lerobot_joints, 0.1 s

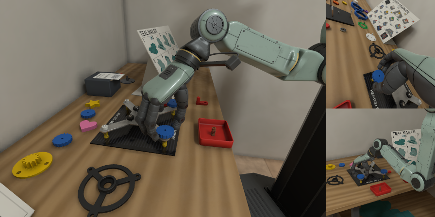R joints 7 -2 112 17 -77 -28, 540 17 61, 0 0 -100, 93 36 0, 50, tips 19 21 149, 31 91 150, 8 90 150, -13 49 79. Torso joints 664. Camera 611 375 317, -16 -86 -48, -99 17 2
{"j1.pos": 7.4, "j2.pos": -2.3, "j3.pos": 112.1, "j4.pos": 17.3, "j5.pos": -76.8, "j6.pos": -27.6, "grip.pos": 43, "thumb_x.pos": 19.1, "thumb_y.pos": 21.5, "thumb_z.pos": 148.6, "index_x.pos": 31.1, "index_y.pos": 90.5, "index_z.pos": 149.6, "middle_x.pos": 8.4, "middle_y.pos": 90.3, "middle_z.pos": 149.8, "ring_x.pos": -13.4, "ring_y.pos": 48.8, "ring_z.pos": 79.4, "t1.pos": 664.0}

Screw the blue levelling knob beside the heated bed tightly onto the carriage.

{"j1.pos": 7.3, "j2.pos": -2.3, "j3.pos": 112.1, "j4.pos": 17.2, "j5.pos": -76.8, "j6.pos": -27.4, "grip.pos": 40, "thumb_x.pos": 19.1, "thumb_y.pos": 24.5, "thumb_z.pos": 148.6, "index_x.pos": 31.1, "index_y.pos": 87.5, "index_z.pos": 149.6, "middle_x.pos": 8.4, "middle_y.pos": 87.3, "middle_z.pos": 149.8, "ring_x.pos": -13.4, "ring_y.pos": 49.1, "ring_z.pos": 79.1, "t1.pos": 664.0}
